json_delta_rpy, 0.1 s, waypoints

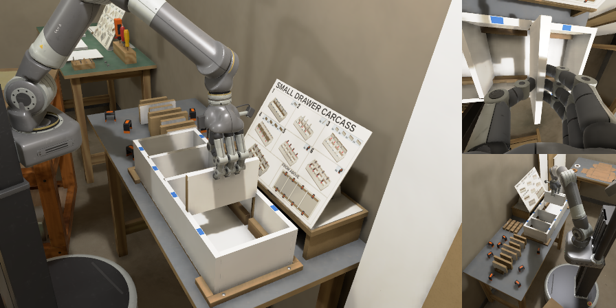R 306 -571 247, -6 -19 -98, -28 -94 20, 9, tips 0 -17 175, 30 16 177, 0 15 178, -30 15 177. Base. Camera -378 -1221 835, 64 58 -50, 69 -72 5

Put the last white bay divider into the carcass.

{"arm": {"position": {"x": -1.3, "y": 0.1, "z": -58.5}, "rotation": {"roll": 0.0, "pitch": 0.0, "yaw": -0.2}, "grip": 0.00, "thumb": {"thumb_x": 0.0, "thumb_y": 19.3, "thumb_z": -8.7}, "index": {"index_x": 0.0, "index_y": -9.5, "index_z": -3.6}, "middle": {"middle_x": 0.0, "middle_y": -11.3, "middle_z": -3.9}, "ring": {"ring_x": 0.0, "ring_y": -9.2, "ring_z": -3.2}}, "base": {"forward": -0.7, "left": 0.0, "turn_left": 0.0}}
